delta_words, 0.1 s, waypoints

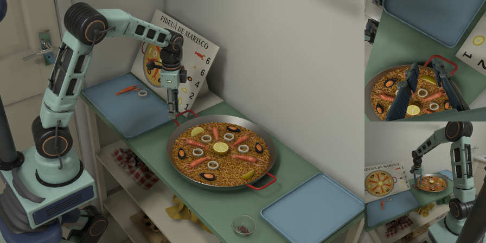R -30 1010 1370, 3 100 0, 19 -1 98, 34. Base. Camera 1898, 0 61 79, 100 0 0

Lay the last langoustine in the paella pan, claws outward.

R left 17 up 1 away 24 ccw 4 B500500500
